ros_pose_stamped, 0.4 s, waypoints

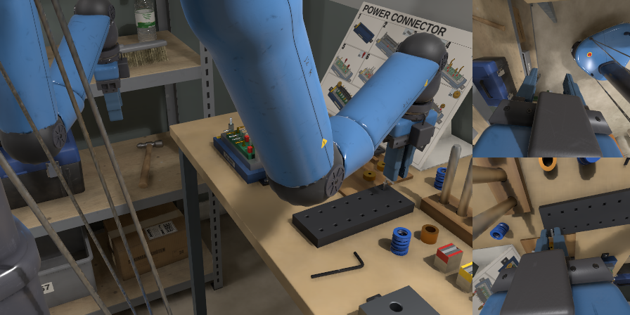R 543 -202 76, 2 5 -100, -94 34 0, 14. L 324 383 105, 9 6 -99, -56 -82 -10, 54. Base. Camera -201 -511 545, 62 60 -50, 69 -72 -2
right_pose: {position: {x: 0.5431, y: -0.2015, z: 0.0757}, orientation: {x: -0.576, y: 0.817, z: 0.014, w: 0.020}}
right_gripper: {position: 0.0136}
left_pose: {position: {x: 0.3240, y: 0.3830, z: 0.1054}, orientation: {x: -0.954, y: 0.296, z: -0.034, w: 0.043}}
left_gripper: {position: 0.0537}
base: {forward: 0.0000, left: 0.0000, turn_left: 0.000}

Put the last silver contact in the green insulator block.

right_pose: {position: {x: 0.5421, y: -0.2025, z: 0.0572}, orientation: {x: -0.573, y: 0.819, z: 0.016, w: 0.023}}
base: {forward: -0.0001, left: 0.0000, turn_left: 0.000}
